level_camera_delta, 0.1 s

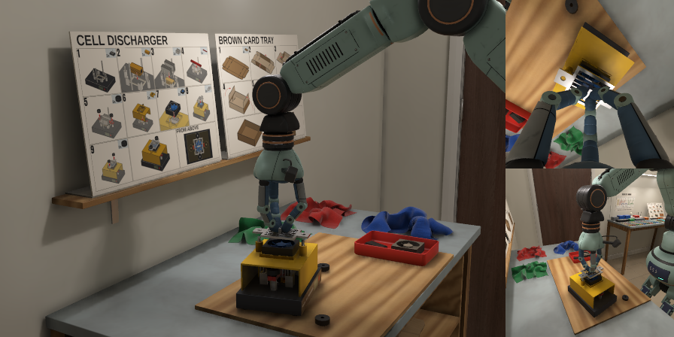R 47 341 1149, 1 100 -2, -95 2 30, 1, tips 0 -12 146, 6 5 145, -5 4 146. Base. Camera 495, 0 20 98, 100 1 0

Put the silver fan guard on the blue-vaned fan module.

R499505500499499499504t500516491i483488487m518488486
